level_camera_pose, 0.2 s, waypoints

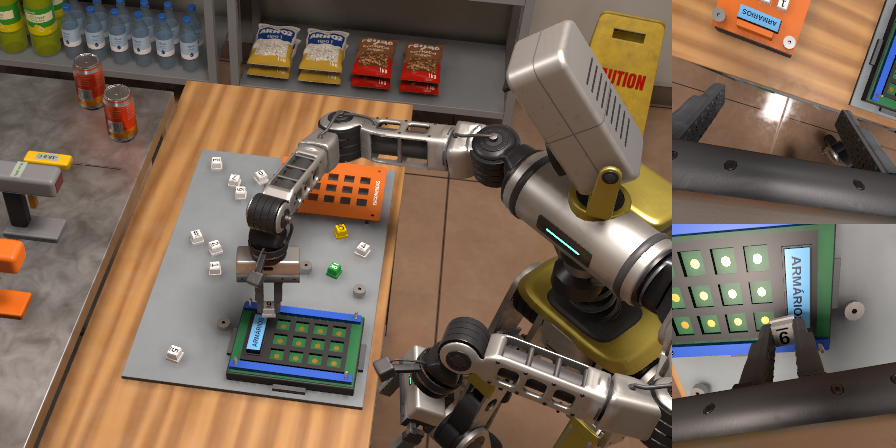R -78 1377 1180, 0 99 -12, -100 0 -2, 19. L 117 1238 838, -43 90 1, 3 0 100, 110. Base. Camera 1472, 2 70 71, 100 -3 0
R480844545500599488400500498019 L529809459457590501503500600110 B500500500

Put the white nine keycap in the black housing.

R488844544505599490411500455000
